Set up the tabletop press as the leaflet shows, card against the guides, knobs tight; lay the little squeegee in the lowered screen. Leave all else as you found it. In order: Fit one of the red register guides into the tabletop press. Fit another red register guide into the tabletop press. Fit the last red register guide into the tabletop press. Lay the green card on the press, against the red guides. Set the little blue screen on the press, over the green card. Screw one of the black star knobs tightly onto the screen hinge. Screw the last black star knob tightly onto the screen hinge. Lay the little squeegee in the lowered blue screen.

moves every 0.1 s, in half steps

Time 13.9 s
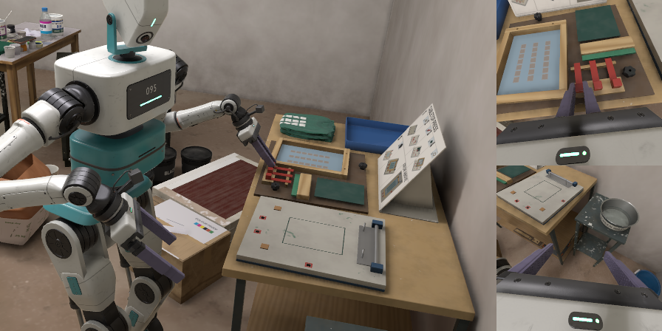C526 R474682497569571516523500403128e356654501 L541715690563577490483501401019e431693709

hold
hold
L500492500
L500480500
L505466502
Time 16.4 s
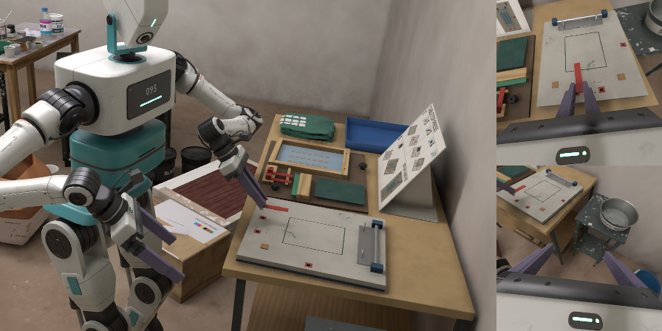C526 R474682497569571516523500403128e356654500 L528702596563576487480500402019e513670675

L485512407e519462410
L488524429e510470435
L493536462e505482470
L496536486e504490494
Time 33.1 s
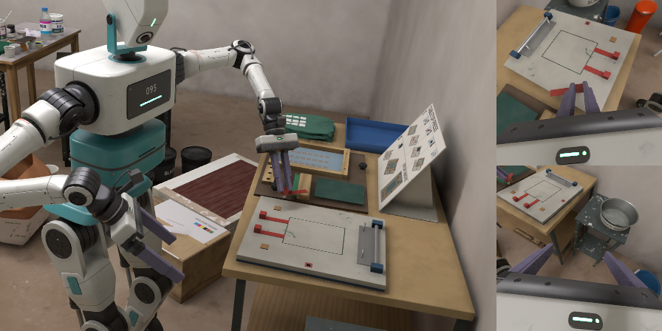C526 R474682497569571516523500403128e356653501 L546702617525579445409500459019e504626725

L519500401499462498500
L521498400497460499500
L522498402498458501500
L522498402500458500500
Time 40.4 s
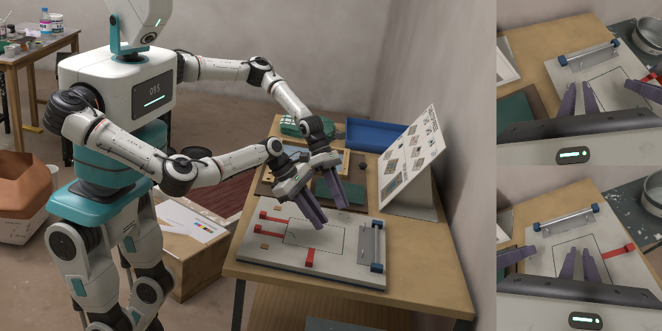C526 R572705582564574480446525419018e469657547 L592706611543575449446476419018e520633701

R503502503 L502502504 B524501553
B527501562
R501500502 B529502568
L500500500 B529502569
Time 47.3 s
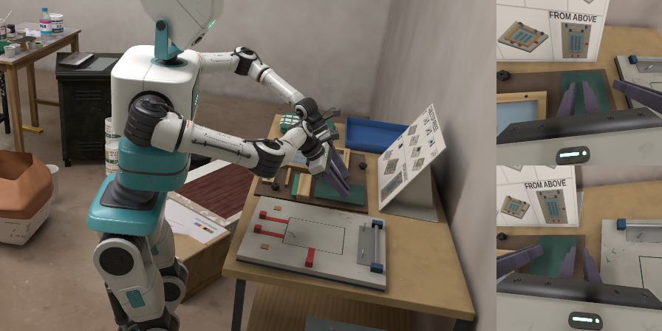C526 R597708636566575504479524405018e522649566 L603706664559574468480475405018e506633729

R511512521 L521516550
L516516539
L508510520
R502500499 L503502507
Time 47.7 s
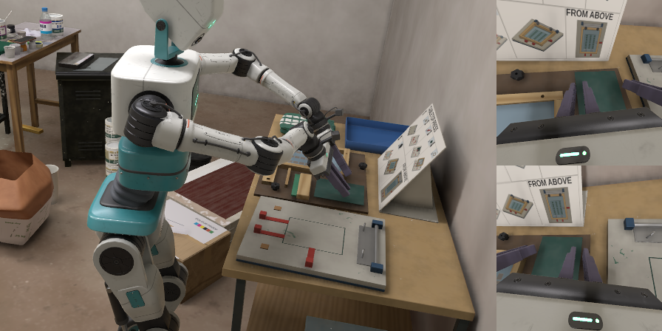C526 R599709639567574504480524405018e521649569 L606709673559574468480475405018e505635730

L500500500
hold
hold
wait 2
L499500498
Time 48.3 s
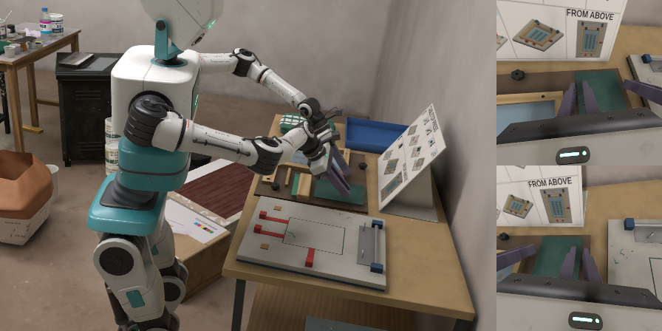C526 R599709639567574505480524405018e521649569 L606709673559574468480476405018e505635730

hold
hold
hold
R499514503 L502514499
R500528504 L502528499
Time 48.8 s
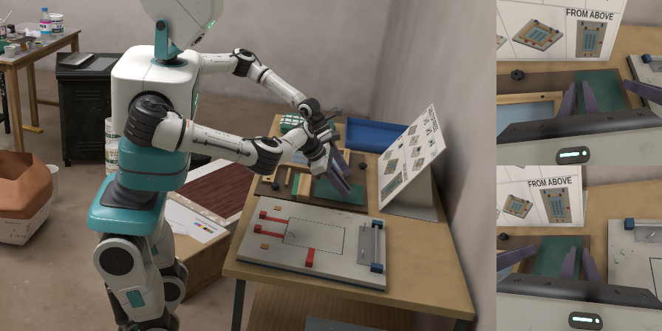C526 R599711639567574505480524405018e521650570 L606710673559574468480476405018e505636730

R500534504 L501534502
R501530502 L499528503
R500518504 L498516496
R503506507 L499506492
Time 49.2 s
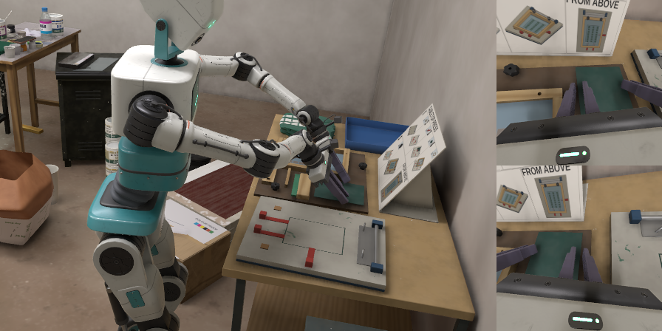C526 R599717640567574505480524405018e519653572 L606716673559574468480476405018e506638729

R502500510 L499500492
R501500508 L497500493
L498500494
R500496504 L500496494
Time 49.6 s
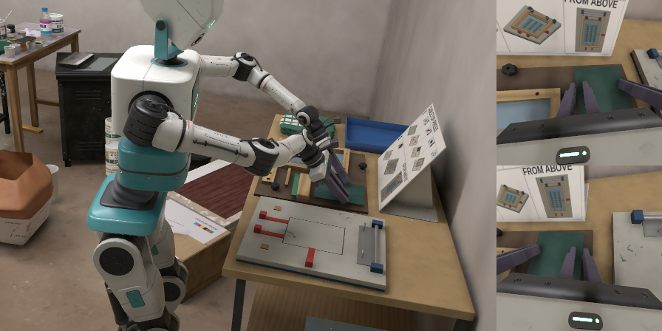C526 R599717641567574504479524405018e519653574 L606716672559574469480476405018e506638729

R500478504 L500480494e501486502
R500460504502498499500 L500460494e500474504
R500450504 L498452494
R500454504 L498454494
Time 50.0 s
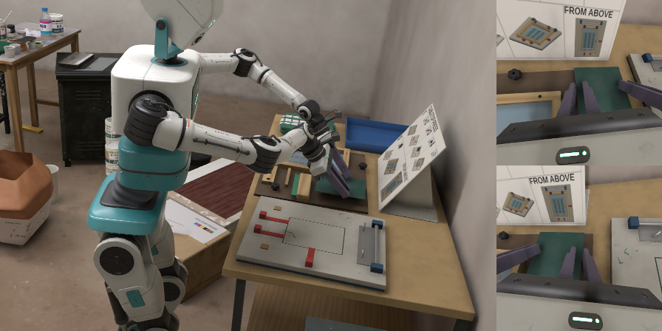C526 R599710641567574504480524405018e520649572 L606710672559574469480476405018e506634730

R500470504 L498472494
L500488496
hold
hold
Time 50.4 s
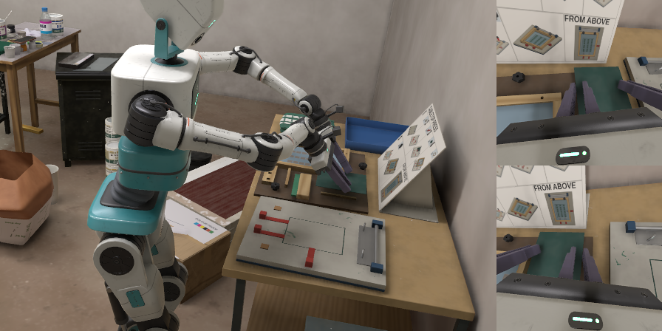C526 R599706641567574505480524405018e521648571 L606706672559574469480476405018e505633730

R491498484 L490498476
R482498462e510496446 L480498452
R474498437 L473498429
R466498423 L466498414
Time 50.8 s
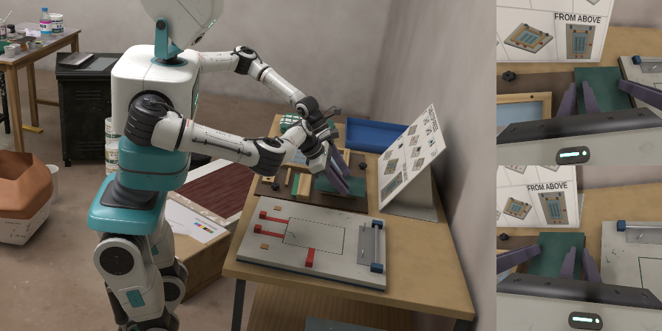C526 R596706633567574505480524405018e522647561 L603706663559574469480476405018e507633729

R463498416 L463498407
R462500414500502500500 L462498405e525508468
R462500414 L462498403498502501500e527506465
R464498413 L460498404e529506460
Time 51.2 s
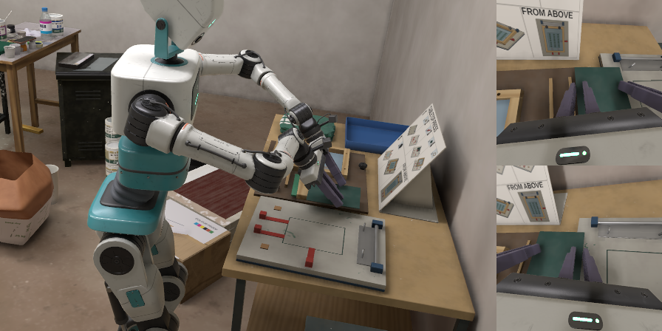C526 R588706614567574504479524405018e521648540 L595706644559574469480477405018e512634723

R464498413 L460498404
R462498414 L462498403
R462498414e462488414 L460500404498504501500
R462498414e456486416 L460498404
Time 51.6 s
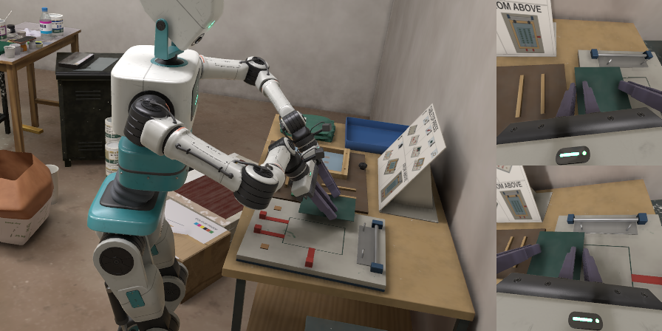C526 R580706594567574504479524405018e514647520 L587706624559574469479477405018e518637712

R462498414e451486419 L460498404
R463500416503502501500 L461498406
R467502421 L465500411
R469508431 L467508421e516512435
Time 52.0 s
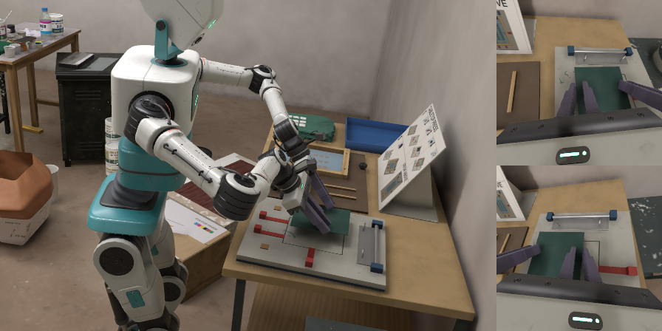C526 R572706575567574503478524406018e502644503 L580706605559575469479477405018e523640698

R479522455 L477522445
R490530480 L488530470
R497522497 L495522487
hold
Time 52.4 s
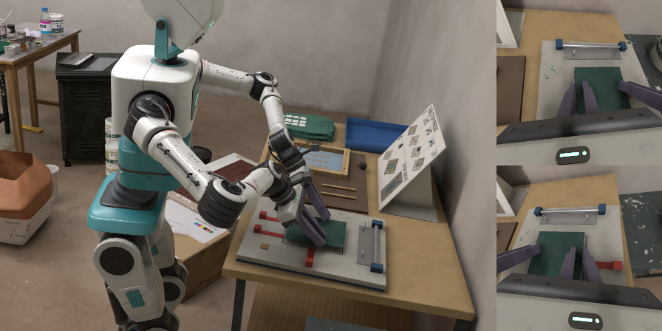C526 R569711568567574503478524406018e496645498 L577711598559575469479477405018e524643692

hold
hold
hold
R500506504500498500500 L498508494
R502514504 L498514494
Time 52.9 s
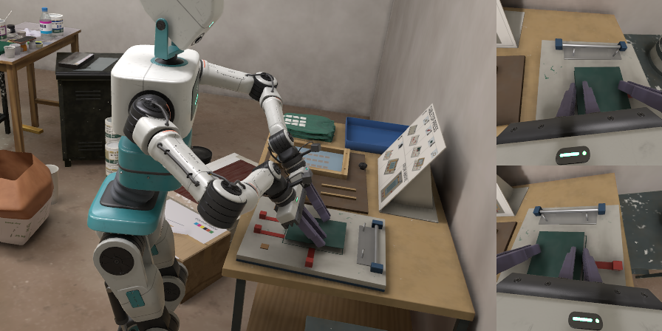C526 R569712568567574503478523405018e496646498 L577711598559574468479476405018e524644692

R502516504502498499500 L498516494
R500512504 L497514497
R499506503 L497508499
R499504498 L499502503
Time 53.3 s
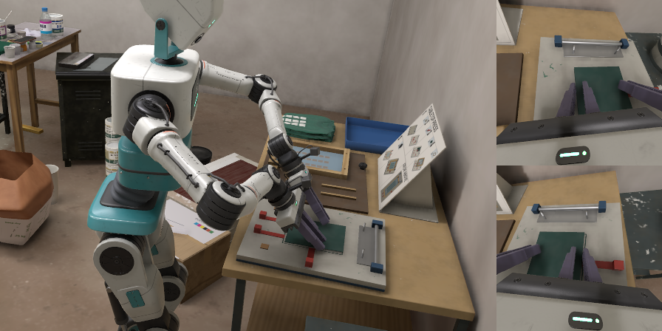C526 R569714568567574503478524405018e496647498 L577714598559574468479476405018e524646691

R498504494 L500502506
R497500493 L501502508
R496482491
R497458488500498500540e492472486 L502500504
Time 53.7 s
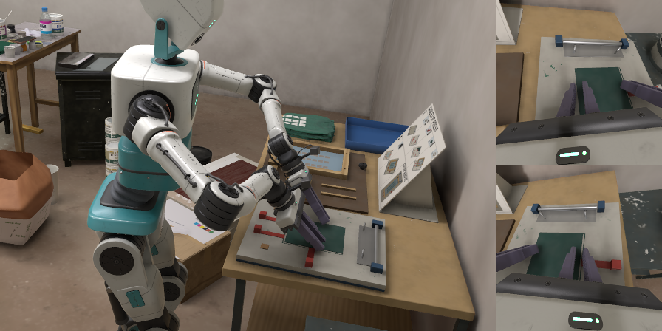C526 R569712567567574504479524405018e494646497 L577714599559574467478475406017e523646693

R492442480497488499540e472460468 L501486502
R483442466494478496540e447456455 L500472496504500498483
R477450455491470495540 L493476473512500497500
R474464452491466495540 L486494456518500497500
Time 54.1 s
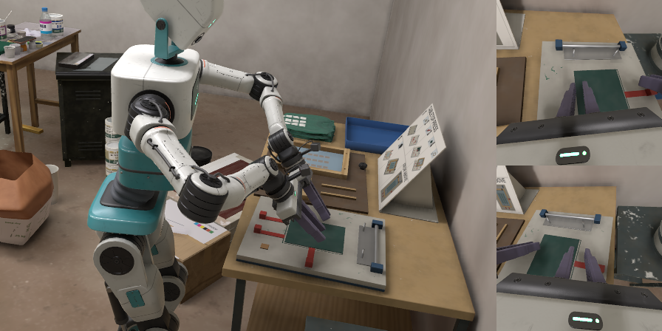C526 R565700560568573511494520402037e484637488 L576710597559575470478480405018e525643689

R474470452491464495540 L483506449522500495500e510490411
R474470452491464495523 L483512449522500495500
R474470452491464495500 L485510454519500494500
R472472453491464495500 L487512464516500496500
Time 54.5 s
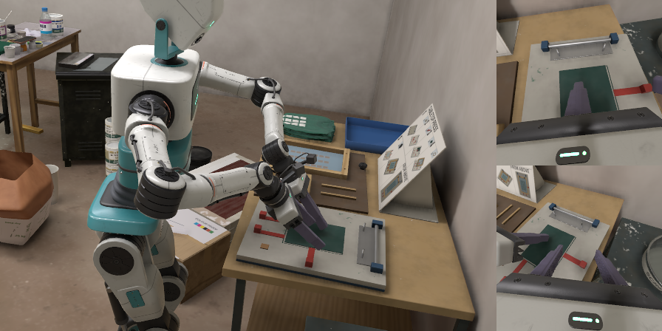C526 R560694549566571525521514403081e464631480 L573712586562577483478496403000e526642671

R472470453490464496500 L492516480
R474470452489464494500 L497518493502500499500
R473470455491464493500 L497512499
R472472453491466495500 L492504501
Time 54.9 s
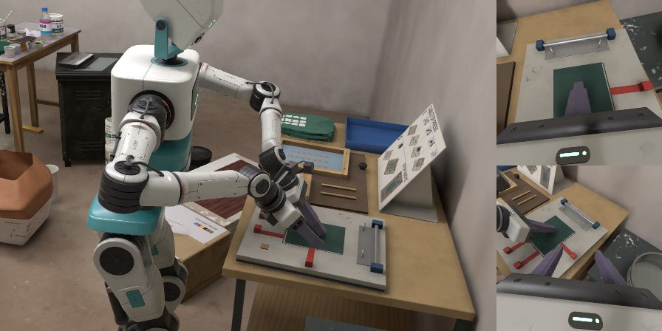C526 R553687539561570537547506412081e447628478 L572714583563576486478500402000e525643665

R473474457491468495500 L488504503
R477478466492472497500 L490504502
R486486482495482498500 L491506499
L491506495
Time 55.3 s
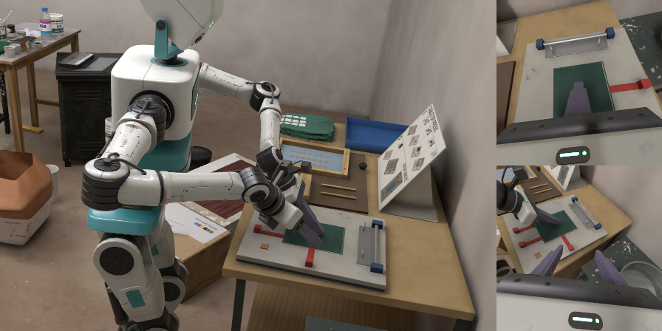C526 R549682531555571544563500422081e440628479 L570714583563576485478500402000e525644666

R500500500500500500500 L492506490
L492506492
L491506493
L487504495
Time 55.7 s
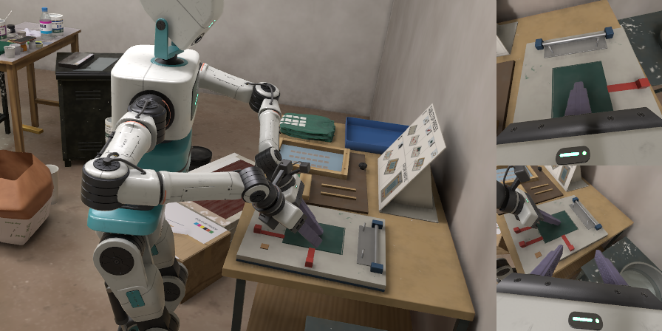C526 R549682531555571544563500422081e440628479 L570714583564576486478500402000e525644664

L487498495
L490492496
L497490499
hold
